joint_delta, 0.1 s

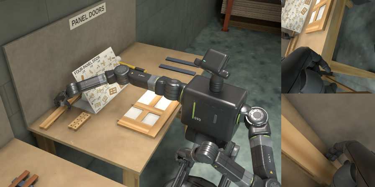R joints 100 89 -112 53 56 -59 52, 270 -872 18, -24 -14 -96, 23 -97 8, 67, tips 15 6 124, 23 87 125, 6 88 125, -10 40 66, -21 39 59. L joints 63 29 -51 118 95 -85 -49, 337 10 93, 20 -16 -97, 57 82 -2, 14, tips 15 -26 124, 15 -68 125, 6 -43 74, -10 -40 66, -22 -39 60. Torso joints 269. Base. Camera 1168 325 1100, -68 -46 -57, -56 83 1

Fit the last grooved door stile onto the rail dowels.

R498499498498503503502499t500500500i500500500m500501500r500500499l500500500 L500499500500500500500499t500500500i500500500m500500500l500500500 B500500500
